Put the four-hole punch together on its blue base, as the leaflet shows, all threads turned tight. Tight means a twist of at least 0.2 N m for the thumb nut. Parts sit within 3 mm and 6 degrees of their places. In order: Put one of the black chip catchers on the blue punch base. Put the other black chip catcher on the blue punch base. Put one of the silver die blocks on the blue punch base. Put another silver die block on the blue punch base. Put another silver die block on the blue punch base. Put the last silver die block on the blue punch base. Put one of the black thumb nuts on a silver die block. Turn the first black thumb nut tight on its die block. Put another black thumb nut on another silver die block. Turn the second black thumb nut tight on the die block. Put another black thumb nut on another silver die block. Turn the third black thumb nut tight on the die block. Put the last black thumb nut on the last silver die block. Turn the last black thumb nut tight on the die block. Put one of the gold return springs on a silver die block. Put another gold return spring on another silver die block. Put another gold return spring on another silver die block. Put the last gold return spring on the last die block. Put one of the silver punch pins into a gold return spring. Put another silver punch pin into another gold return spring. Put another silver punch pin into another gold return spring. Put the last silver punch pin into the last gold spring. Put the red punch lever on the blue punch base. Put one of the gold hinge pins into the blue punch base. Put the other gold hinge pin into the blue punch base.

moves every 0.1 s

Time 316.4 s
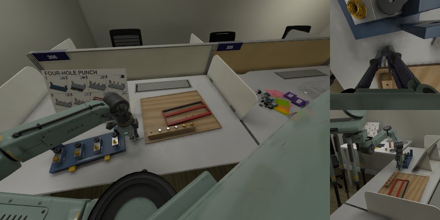C548 R456630315505600501488500599012e399554244 E468548

R500470500e504486494
R499454500e506479492
R500448500
R501450500e502494499
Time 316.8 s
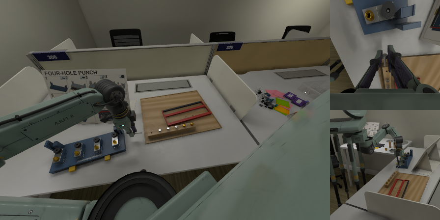C548 R456613315504600501488499599012e401548241 E468548

R500458500e500501502
R500469500e500501503
R500481500e501496502
R501491500
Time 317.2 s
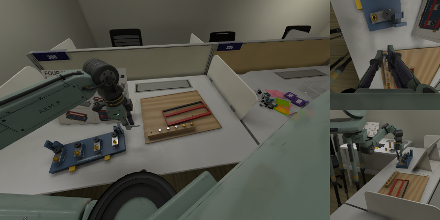C548 R456600315505600501488500599012e401547241 E468548

hold
hold
hold
B497498500
B487493500
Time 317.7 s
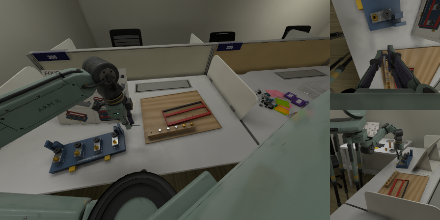C548 R457599315505600501488500599012e401547242 E468548

B473486500
B460479500
B451474500
R500500500 B447471500
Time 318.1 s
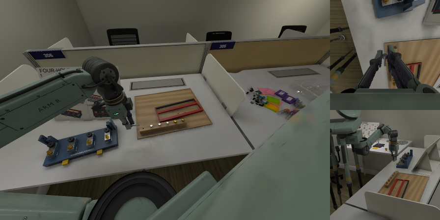C549 R457599315505600501488500599012e401547241 E468548

B448472499
B455476499
B465482500
B478488500
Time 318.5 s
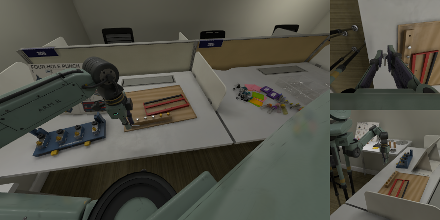C548 R456599315504600501488500599012e401547242 E468548

hold
hold
hold
hold
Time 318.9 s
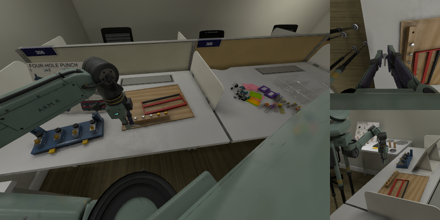C549 R456599315505600501488500599012e401547241 E468548

hold
hold
R489500499500501503500
R476500498499502507500
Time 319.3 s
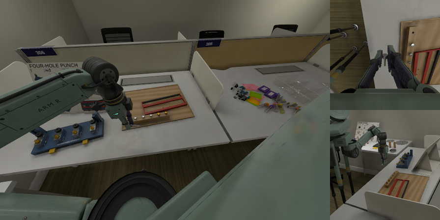C548 R455599315503600501488500599012e401547241 E468548

R465501496498503512500e504491491
R458501496498503517500e506485491
R453501496499504520500e506485489
R449501495499505521500e506487488
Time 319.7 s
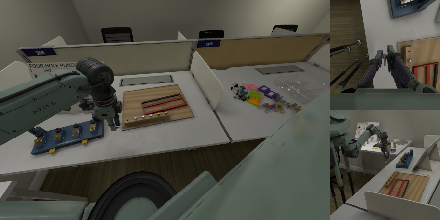C548 R439600314483598499493500600012e403543237 E468548

R446501495499505521500e506489486
R447500495499504520500e507490487
R448500496500504520500e506491485
R447500495500505521500e501503485
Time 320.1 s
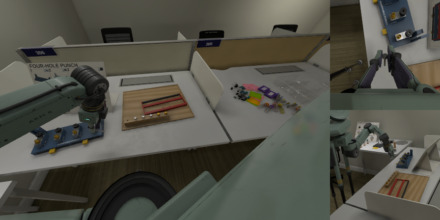C548 R417600312456590500499500600012e405539231 E468548

R448500495500505521500e497512485
R447500496500505521500
R447500496501505521500
R448499496502505521500e500509481
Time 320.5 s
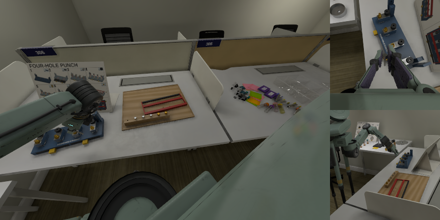C548 R395600311433574504506500600012e405542225 E468548

R447500495502505521500e498517480
R447500495502505521500e499515481
R449500496502505521500e502507483
R448499496503505521500e503505484
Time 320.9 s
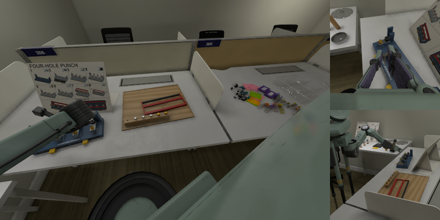C548 R374600309415552510512500599012e404547217 E468548

R449500496503505520500e502507486
R451501496503505519500
R457504496503505518500
R464507497503505516500
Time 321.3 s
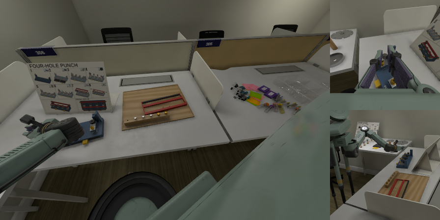C548 R354601307405527517518500598012e404551213 E468548

R476512498502503510500
R488514500
R496510501
hold
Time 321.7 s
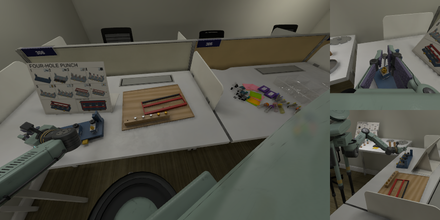C548 R347605307404518520521500598012e403556213 E468548

hold
hold
R500501500
hold
hold
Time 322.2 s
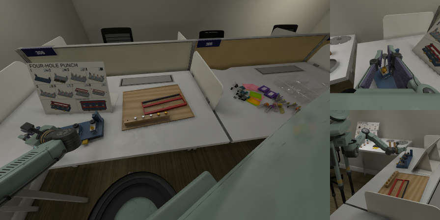C548 R347606307404519520521500598012e403557213 E468548

hold
R501502498501501501500
R502504496502501501500
R502506497
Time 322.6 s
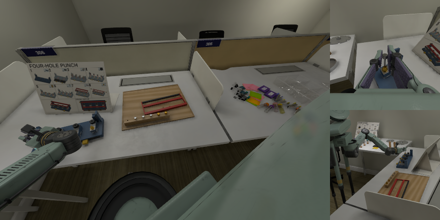C548 R348607306404517521521499598012e403557212 E468548

R501507499
R501510500
R501514501
R500516501
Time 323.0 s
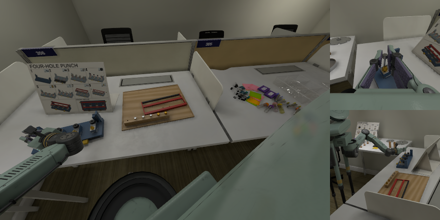C548 R347608307403514521522499598013e402560212 E468548

R500518500
R500517500
R500516500
R500515500
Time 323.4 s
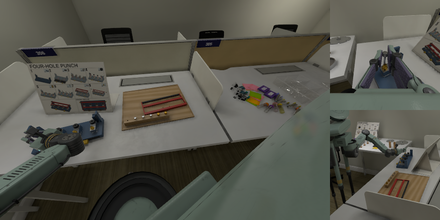C548 R348609307403514522522499598013e402561213 E468548

hold
hold
hold
R499509499
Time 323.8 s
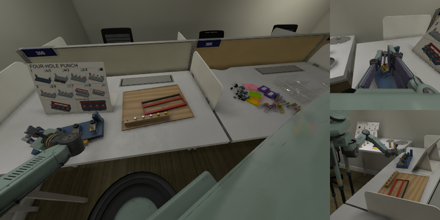C548 R348609307403514522522499598012e402561213 E468548

R499505499
R499501499
R500498499500500497500
R500497500501502498500
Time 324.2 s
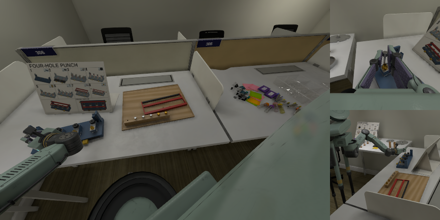C548 R348608306404518522522498598012e403559211 E468548

R501497500503503499500
R501498500502502499500
R501499500501501499500
hold
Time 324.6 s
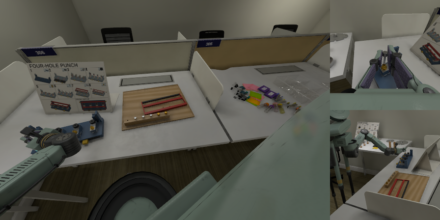C548 R348608306405518525524495597012e404559209 E468548

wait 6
R499501500
hold
hold
hold
R500501499502501500500
